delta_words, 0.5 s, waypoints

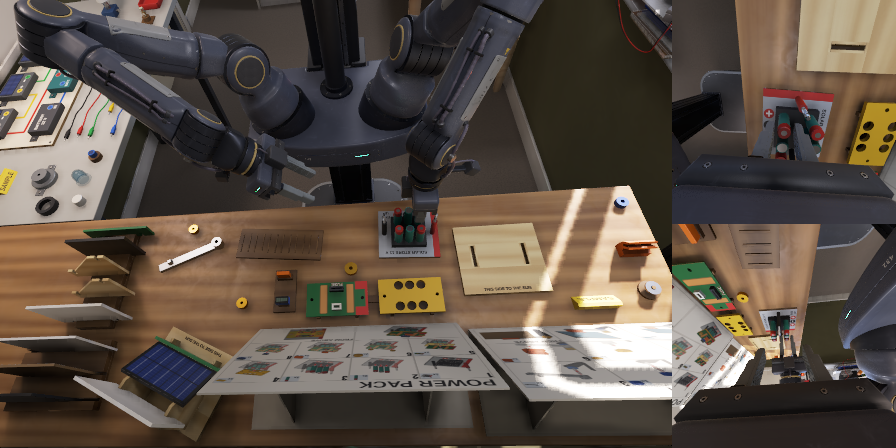R -126 607 434, 69 72 0, 0 0 100, 52. L 106 738 438, -1 100 0, -4 0 -100, 27. Base. Camera 1659, -10 87 49, 99 11 0

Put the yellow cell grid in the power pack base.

R right 70 down 30 near 80 tipleft 10 open 45 L left 40 up 80 away 20 ccw 6
